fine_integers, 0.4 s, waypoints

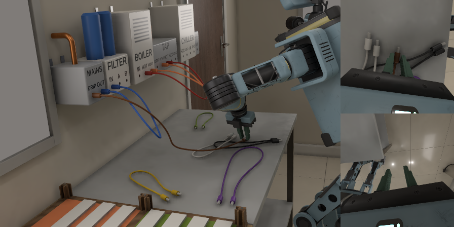R 370 -340 230, 0 1 -100, 44 -90 -1, 35. L 321 214 27, 4 -36 -93, -100 -10 -1, 19. Base. Camera -552 1588 613, 66 -70 -28, -74 -67 -7
36963,-34036,22970,-30534,-6996,-8,3454,32105,21422,2691,21279,-19294,4032,1853,0,0,0

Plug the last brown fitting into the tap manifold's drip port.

36958,-34010,22980,-30534,-6996,-9,3454,32108,21532,1745,21278,-19287,4036,1853,-2,-2,0
